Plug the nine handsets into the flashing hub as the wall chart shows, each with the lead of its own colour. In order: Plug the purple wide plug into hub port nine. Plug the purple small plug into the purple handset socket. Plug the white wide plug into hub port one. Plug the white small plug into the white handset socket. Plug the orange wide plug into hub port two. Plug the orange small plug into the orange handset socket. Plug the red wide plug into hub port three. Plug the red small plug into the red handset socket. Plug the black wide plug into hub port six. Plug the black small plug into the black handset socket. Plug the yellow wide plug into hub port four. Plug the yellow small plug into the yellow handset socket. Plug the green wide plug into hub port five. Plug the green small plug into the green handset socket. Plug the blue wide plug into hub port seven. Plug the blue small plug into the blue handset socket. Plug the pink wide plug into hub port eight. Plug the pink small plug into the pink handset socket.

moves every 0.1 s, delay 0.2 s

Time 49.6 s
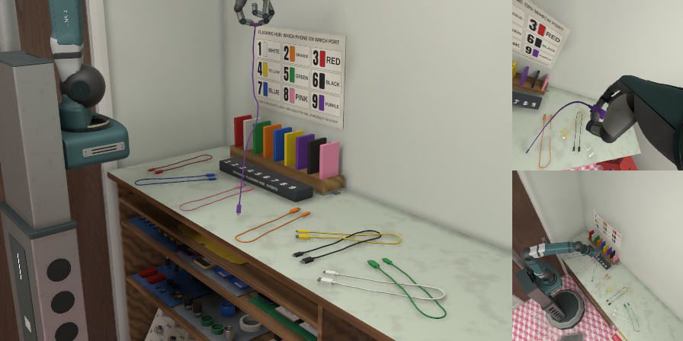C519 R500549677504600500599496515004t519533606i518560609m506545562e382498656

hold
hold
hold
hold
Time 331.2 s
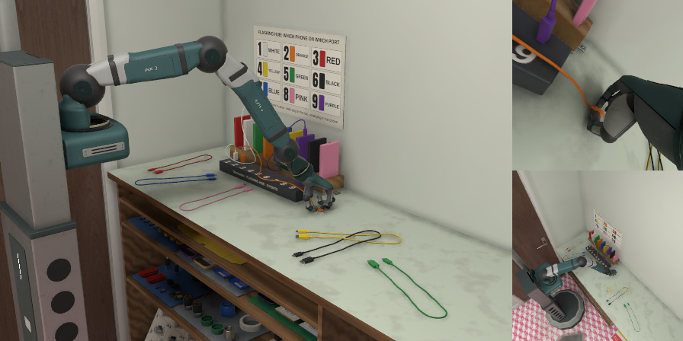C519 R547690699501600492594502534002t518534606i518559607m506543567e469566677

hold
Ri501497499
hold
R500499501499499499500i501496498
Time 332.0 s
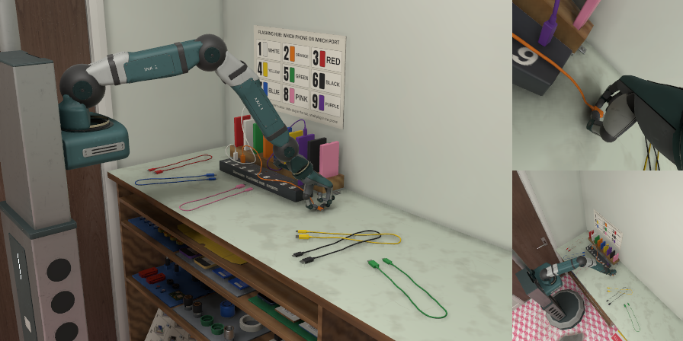C519 R547688699503599490593501538002t518535606i519559607m506544564e468565677

R494493515493487493500
R492491515495489494500
R490490516498494497500
R489490515501498500500
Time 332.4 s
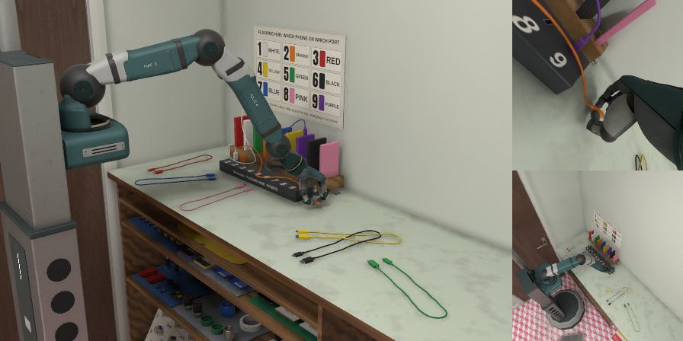C519 R545685705519596481581496558002t518535606i519559607m506545564e466561681

R489490515502499502500
R490491514
R493494509501500501500
hold
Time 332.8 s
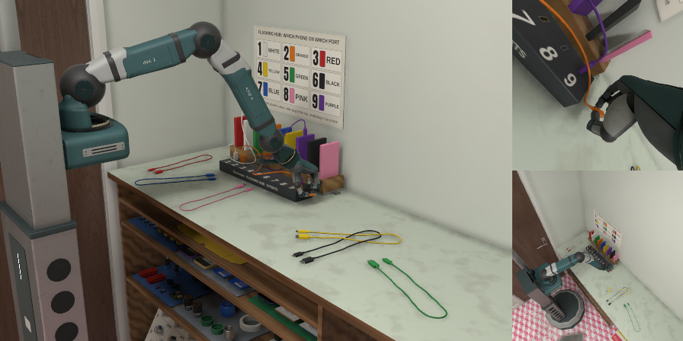C519 R541681711521596482579495562002t518535607i519559607m506545564e464557684

Rt500502499i500497499
Ri500498499m500499501
R500499500m500499503
R500494500t500502499
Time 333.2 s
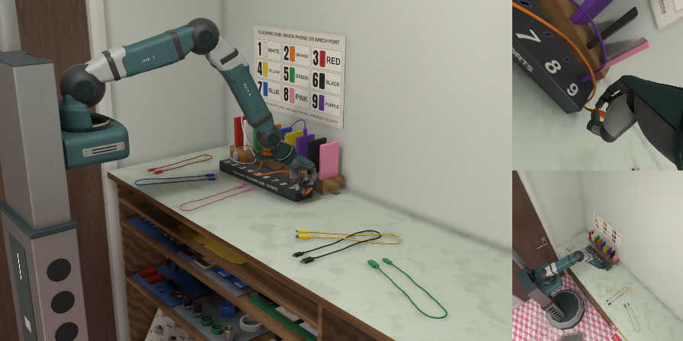C519 R539680713520597483579495562002t518535607i519558607m506545564e463555685

R500489501m500500503
R498488504501500501500
R495491507
R493496509501500501500
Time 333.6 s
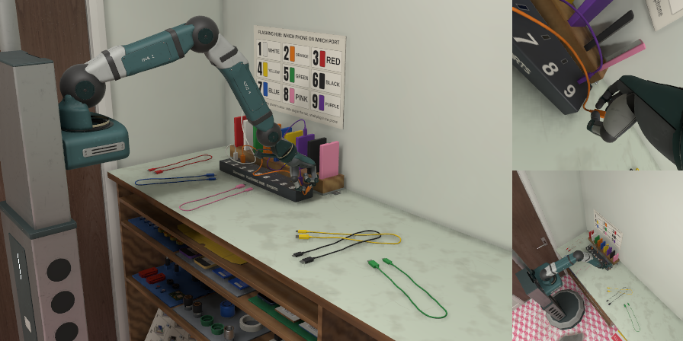C519 R539677713520597483579495562002t518534607i518558607m506544566e462553684

R492500509501500501500
R495503506501500501500i500499500
R499506503t500502499i500499500
R501507500t500503501i500497502m500499507
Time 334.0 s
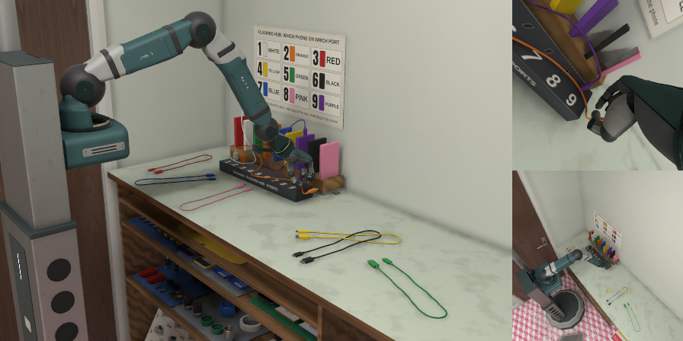C519 R536675716518597484579495562000t518536606i519557606m506544567e461551686

R502506498t500503501
R502505497500500499500t500503501i501496501
R502505497t500504500i501496500
R501505498t500500499i500499499
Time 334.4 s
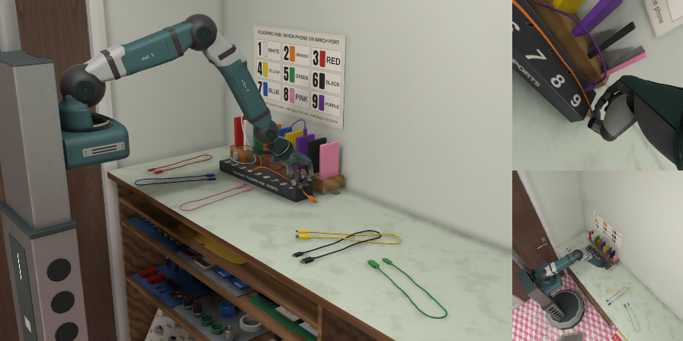C519 R536678717518597485579495561000t518538606i519555608m506543572e462553686

R501503499t500502498i500497498m500500499
Rm500500497
Rt500504498i501495498
Rt500504498m500500497
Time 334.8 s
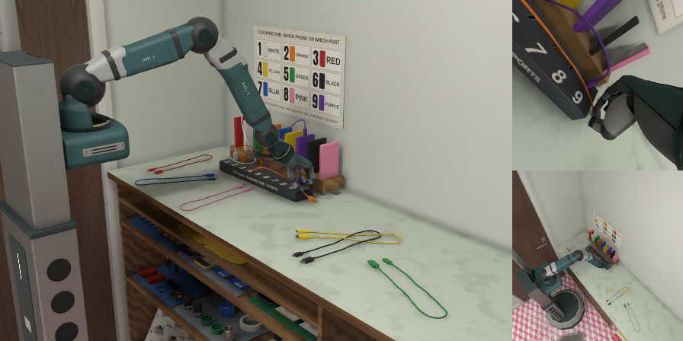C519 R537680716519597484579495561000t518540606i519552608m506543574e462555686

R502495498501502501500i501496498m500500497
R504491495502505502500
R507494490505509504500t500501499i500500499m500500499
R510500486507513505500t500494502i499507500m500500503
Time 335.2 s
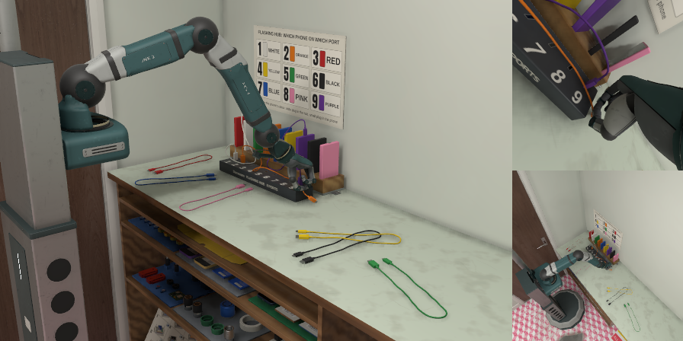C519 R537679716518597485579495561000t518540606i520551608m507543570e462554686

R511503484507514506500t500490500i498513500m500500505
R512504483507515506500i498512500
R511504483507515506500t500492500
R511503484507514506500t500496500
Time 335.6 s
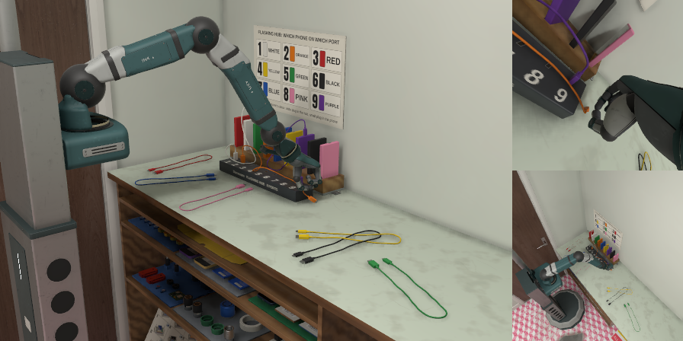C519 R541678711509599491589496546000t518536607i519557608m507543572e464554682

R508502489505509503500i500501500
R503501496502504501500
hold
hold
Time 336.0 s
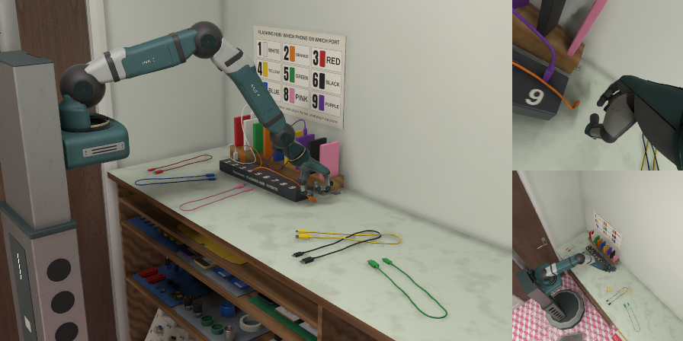C519 R545680705500600500596500527010t518529606i518565608m507543574e466557679

R497502503504502495500t499497500i499503500
R494503507508505491500
R493504510510506490500
R493504510511506490500i500501500
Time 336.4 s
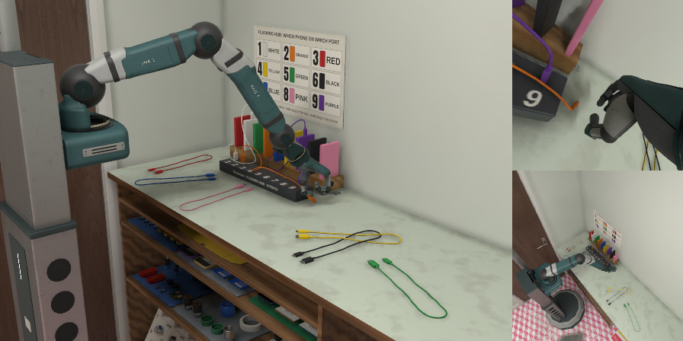C519 R544680706505600504597495525012t517527606i517566608m507543574e466557679

R493505510511505490500
R493506510510504491500
R496508508508503494500
R499509505505502497500
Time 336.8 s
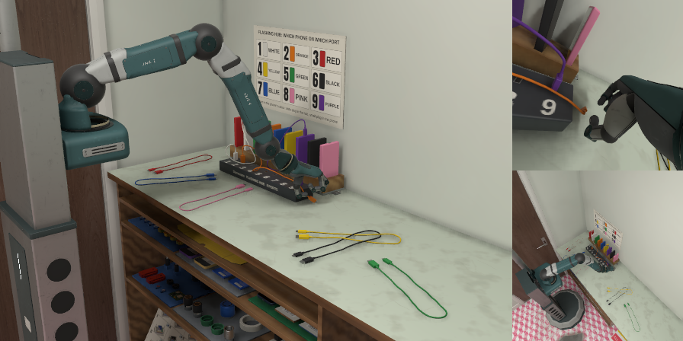C519 R542681710518597517597479515015t517526606i517568608m507543574e466559681

R501508503502500498500
R502507503
R502507503
R501507502
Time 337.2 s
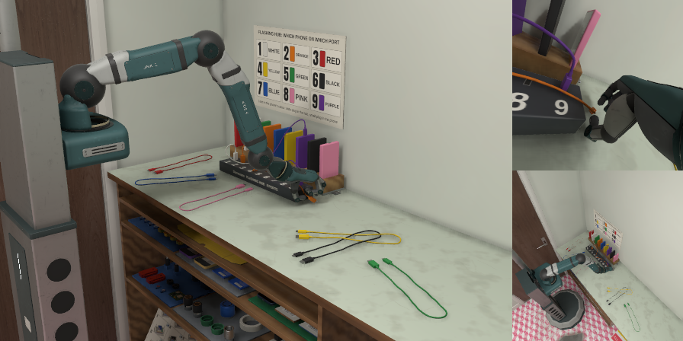C519 R541685713525594524595472511015t517526606i517568608m507543574e466564682

R501504501
hold
hold
Rt501505500i501495500
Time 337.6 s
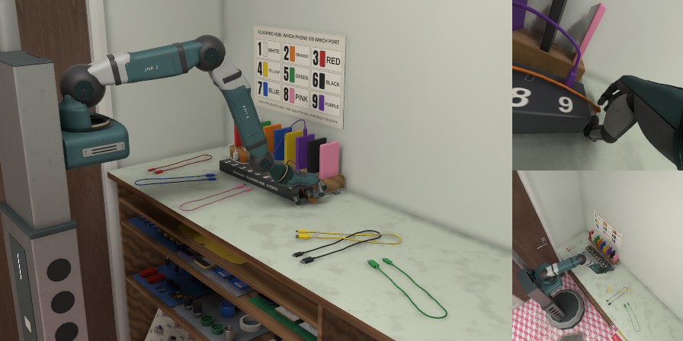C519 R542687714525594524595472511015t517526606i517568608m507543574e467567683

hold
hold
Ri500498500
Rt500497500
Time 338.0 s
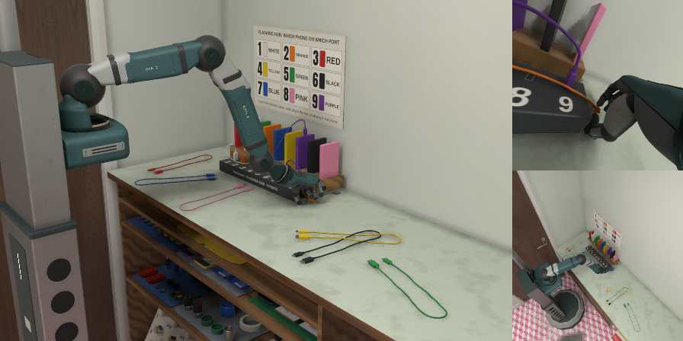C519 R542687714525594524595472511009t517530606i518564608m507543574e467567683

Rt500499499i500497498m500500499
Rt500501499m500500497
Rt500503499i500496499
Rm500500497
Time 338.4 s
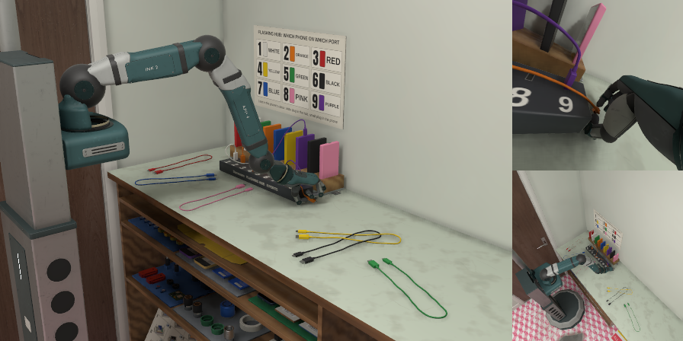C519 R542687714525594524595472511009t518529606i518562607m507543573e467566683

Rm500500497
Ri500496499m500500497
R500501500499500501500i501496499m500500497
R500499500495497505500m500500497
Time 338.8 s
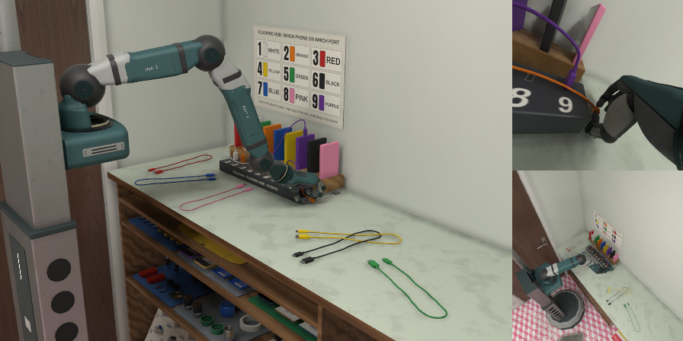C519 R542687714525594524595472511007t518530606i518562607m507543569e467566683

R500497499490494509500t500503499m500500497
R500497499488493510500
R500497499488492510500
R500498500488492511500i500496499m500501499
